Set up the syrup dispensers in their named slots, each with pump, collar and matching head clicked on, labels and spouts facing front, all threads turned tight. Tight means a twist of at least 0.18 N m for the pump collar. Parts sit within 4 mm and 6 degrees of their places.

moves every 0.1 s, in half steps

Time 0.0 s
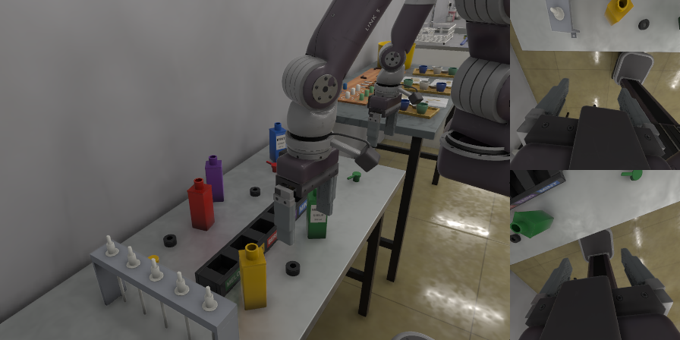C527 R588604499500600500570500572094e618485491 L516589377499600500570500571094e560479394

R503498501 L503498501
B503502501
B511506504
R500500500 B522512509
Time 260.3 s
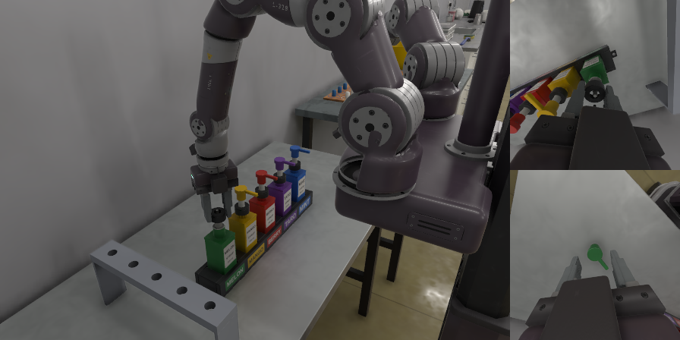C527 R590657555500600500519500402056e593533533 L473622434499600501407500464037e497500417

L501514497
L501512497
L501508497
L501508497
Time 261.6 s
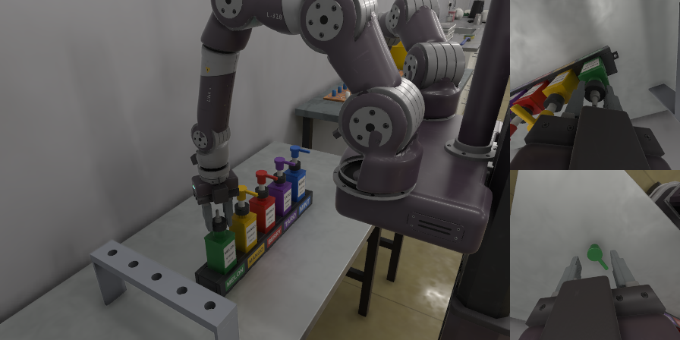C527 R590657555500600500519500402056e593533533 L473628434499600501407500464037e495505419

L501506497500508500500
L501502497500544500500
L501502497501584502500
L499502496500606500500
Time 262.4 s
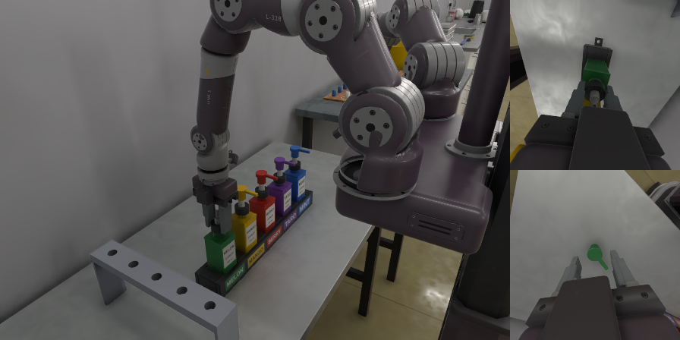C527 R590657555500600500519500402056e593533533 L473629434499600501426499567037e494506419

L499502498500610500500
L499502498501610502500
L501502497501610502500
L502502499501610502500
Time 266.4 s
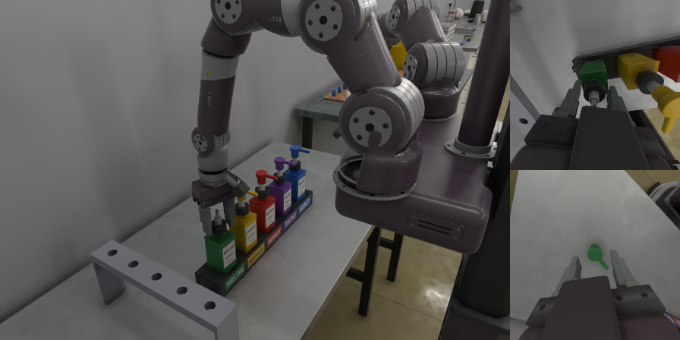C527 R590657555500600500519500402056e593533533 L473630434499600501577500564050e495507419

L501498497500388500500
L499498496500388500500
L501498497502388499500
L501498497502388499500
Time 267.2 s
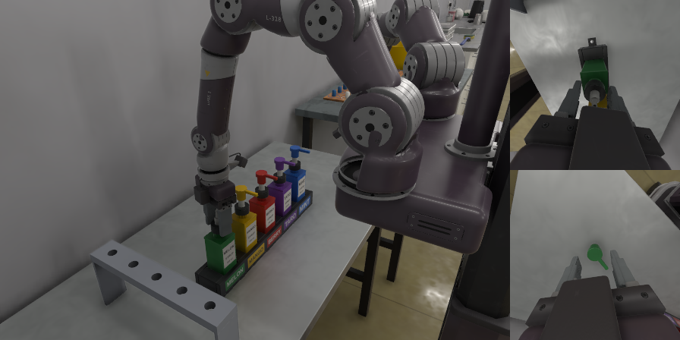C527 R590657555500600500519500402056e593533533 L473630434499600501431499572050e494507419

L501500497500388500500
L501498497502414499500
L501498497503456501500
hold
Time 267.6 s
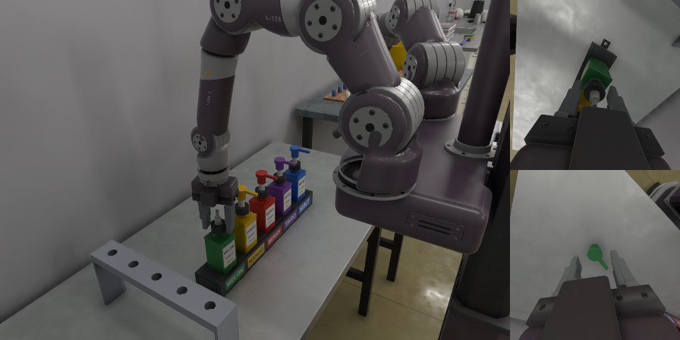C527 R590657555500600500519500402056e593533533 L473630434499600501405498530050e494507419

hold
L501498497500502500460
L501498497500500500460
L501498497500500500463
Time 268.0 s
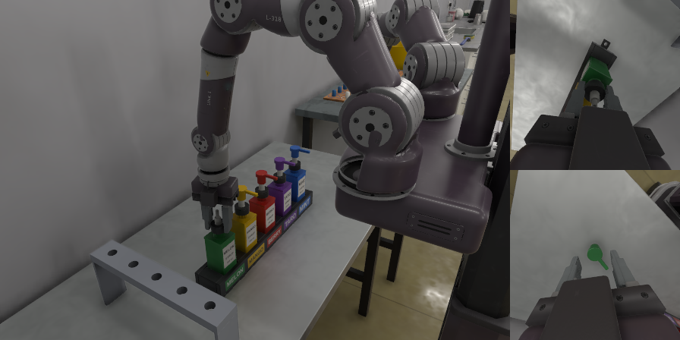C527 R590657555500600500519500402056e593533533 L473630434499600501405498530037e494507419

hold
L501498497500526500500
L501500497500568500500
L501500497498598501500
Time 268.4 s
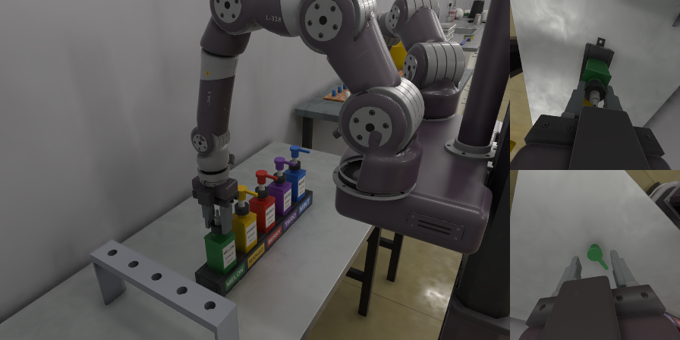C527 R590657555500600500519500402056e593533533 L473630434499600501419498559037e494507419

L501500497498610501500
L499500498498612501500
L499500498500612500500
L499500498500612500500
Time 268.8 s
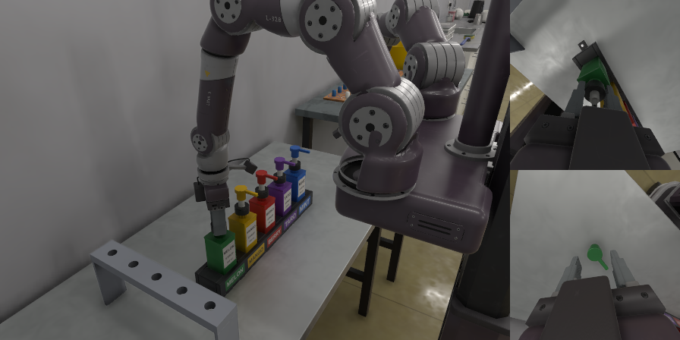C527 R590657555500600500519500402056e593533533 L473630434499600501487499599037e494507419

L501500497501610502500
L501500497499612503500
L499500498499612503500
L500500500498612501500
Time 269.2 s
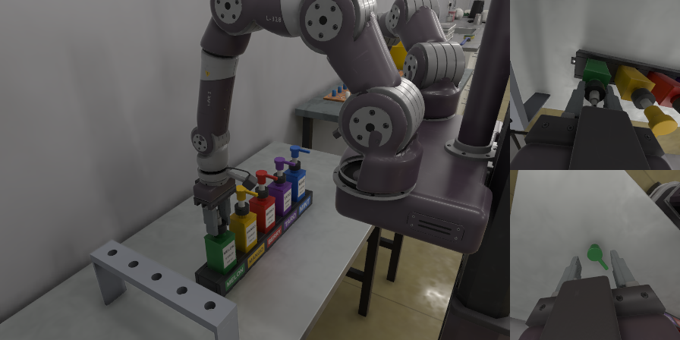C527 R590657555500600500519500402056e593533533 L473630434499600501564500577037e494507419

L501500497500612500500
L501500497501612502500
L501500497501612502500
L502500499499612503500
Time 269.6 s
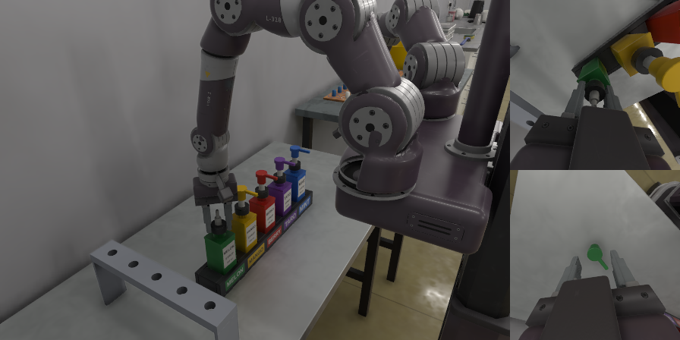C527 R590657555500600500519500402056e593533533 L473630434500600501600500506037e494507419

L502500499499612503500
L501500497501612502500
L501500497501612502500
L501500497501612502500
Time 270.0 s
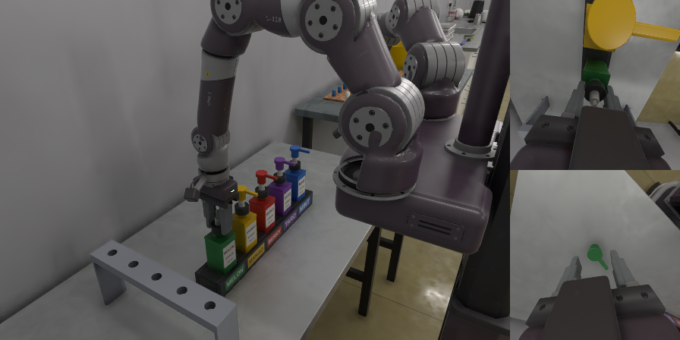C527 R590657555500600500519500402056e593533533 L473630434500600501572501431037e495507419

L499500498501612502500
L499500498501612502500
L501500497501612502500
L501500497501586502500
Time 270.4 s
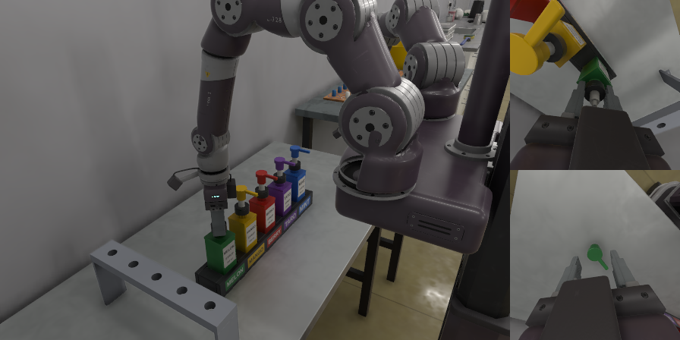C527 R590657555500600500519500402056e593533533 L473630434500600500501500400037e495507419

L501498497501544502500
hold
hold
L500498500503500501513
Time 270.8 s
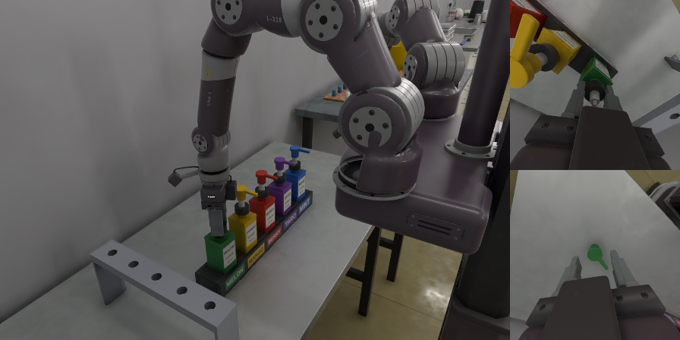C527 R590657555500600500519500402056e593533533 L473630434499600500490500401037e495507419

hold
hold
hold
L501500497500492500500
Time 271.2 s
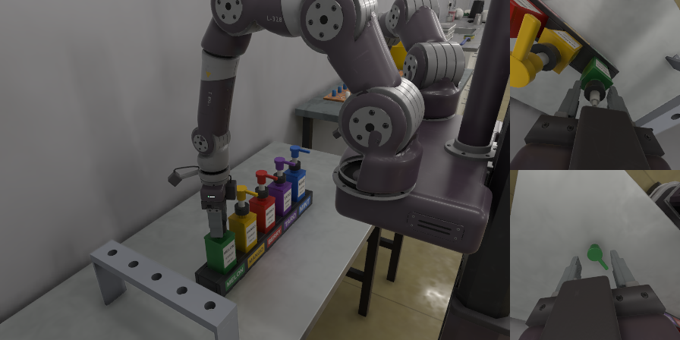C527 R590657555500600500519500402056e593533533 L473630434499600501490501400050e495507419

L501500497500454500500
L501500497500412500500
L501498497500392500500
L501498497500390500500
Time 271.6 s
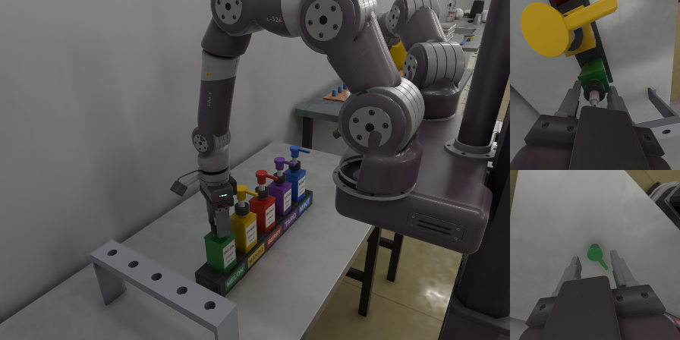C527 R590657555500600500519500402056e593533533 L473630434499600501550501414050e495507419

L501498497502388499500
L501500497502388499500
L501500497500388500500
L499498498500388500500
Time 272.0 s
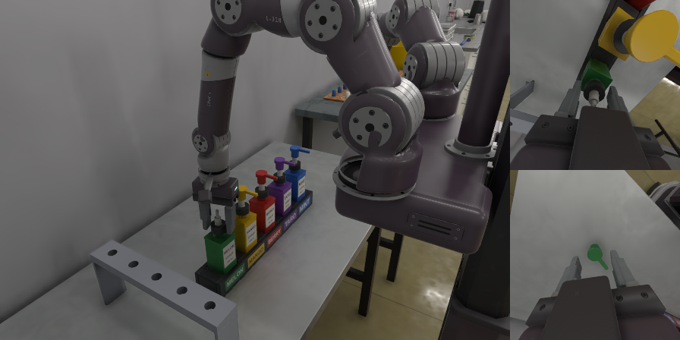C527 R590657555500600500519500402056e593533533 L473630434499600501598501478050e495507419

L499498498502388499500
L501498497502388499500
L501500497500388500500
R501500497 L501498497500390500500
